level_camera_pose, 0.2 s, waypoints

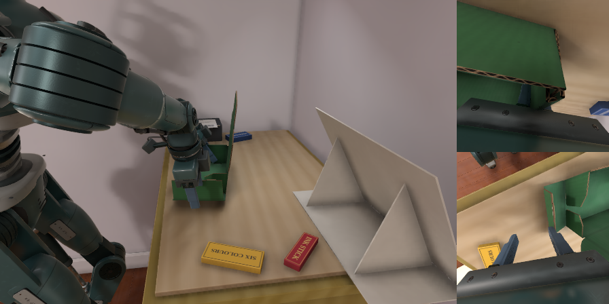R -76 357 603, 11 96 27, 2 -27 96, 62. L -53 420 948, 54 84 0, 1 0 100, 9. Base. Camera 1237, 0 39 92, 100 0 0
R481589401511596527502473596062 L487605487554584500501500600009 B500500500

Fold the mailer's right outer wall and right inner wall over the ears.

R481589401510596527502472596062 L487608486557582500501500600008
